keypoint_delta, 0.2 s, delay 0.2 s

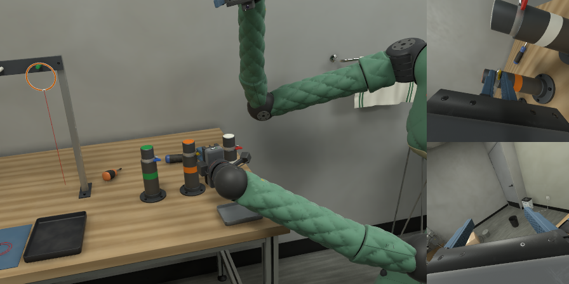R 64 42 1083, -23 7 -97, -95 19 24, 110. L -65 476 1095, -40 0 92, 2 100 1, 15. Camera 609, -2 37 93, 100 6 0

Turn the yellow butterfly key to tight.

R500500500500500500500500500 L505504487525510511476488490
